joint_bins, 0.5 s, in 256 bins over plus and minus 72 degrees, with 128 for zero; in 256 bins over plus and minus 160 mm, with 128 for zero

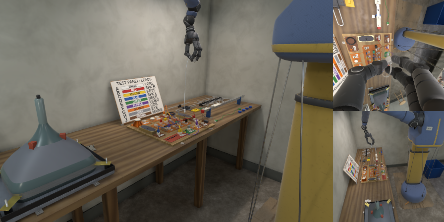R joints -34 119 -110 103 66 35 6, -78 -818 1166, 14 35 -93, -11 93 34, 0, tips 0 -13 176, 15 16 178, -15 1 174. Torso joints 922. Base. Camera 953 210 1232, -59 -75 -29, -79 61 0

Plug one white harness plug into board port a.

140 131 120 118 134 140 130 0 128 128 128 128 128 128 128 128 128 128 128 128 128
